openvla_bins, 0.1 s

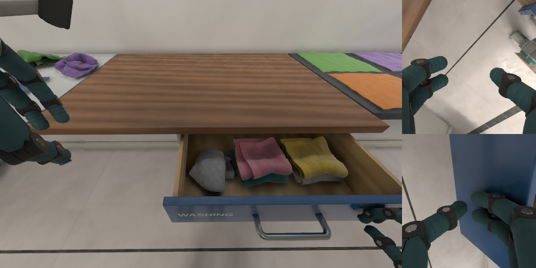R 330 175 269, 0 9 100, 0 -100 9, 4, tips 0 -11 145, 12 10 146, -12 10 146. L -181 0 173, -11 59 80, 61 68 -41, 48, tips 0 33 145, 12 -32 146, -12 -32 146. Base. Head 0 45. Camera 1037, 0 -71 -71

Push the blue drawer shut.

128 128 128 128 128 128 12 128 128 128 128 128 129 128 127 128 128 128 128 128 128 128 97 128 128 128 128 128 128 128 128 128 128 128 128 128 128
